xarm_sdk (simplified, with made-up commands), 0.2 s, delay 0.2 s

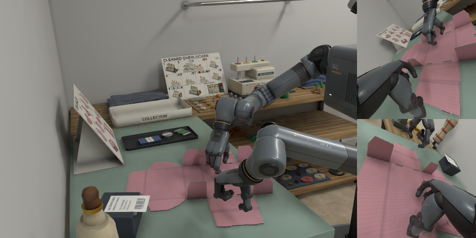R 603 33 22, -7 -12 -99, 65 75 -14, 32, tips 17 13 110, 27 80 111, 6 44 75, -13 40 67. L 645 304 59, 6 -6 -100, -57 81 -8, 33, tips 17 -13 109, 27 -79 111, 6 -44 75, -13 -40 67. Base. Camera 865 1032 581, -11 -94 -33, -99 14 -5
right.set_servo_cartesian([602.8, 32.8, 22.3, -172.2, 1.3, 139.4])
right.set_gripper_position(287)
right.move_thumb(17.1, 12.8, 109.7)
right.move_index(26.9, 79.6, 111.1)
right.move_middle(5.6, 43.7, 74.9)
right.move_ring(-13.1, 40.4, 66.9)
left.set_servo_cartesian([644.9, 303.7, 58.7, -175.3, 0.6, -144.7])
left.set_gripper_position(289)
left.move_thumb(16.8, -12.5, 109.2)
left.move_index(26.9, -79.4, 110.8)
left.move_middle(5.6, -44.0, 75.0)
left.move_ring(-13.1, -40.2, 66.7)
base.move(0.0, 0.0, 0.0)

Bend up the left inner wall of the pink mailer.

right.set_servo_cartesian([602.8, 32.8, 1.8, -172.2, 1.1, 139.5])
right.move_thumb(17.2, 12.6, 109.7)
right.move_index(26.7, 79.7, 111.1)
right.move_middle(5.6, 43.6, 75.2)
right.move_ring(-13.1, 40.4, 67.0)
left.set_servo_cartesian([631.5, 321.1, 49.5, -175.4, 0.1, -145.0])
left.set_gripper_position(284)
left.move_thumb(16.8, -13.6, 109.2)
left.move_index(27.5, -79.0, 110.9)
left.move_ring(-13.2, -40.2, 67.0)
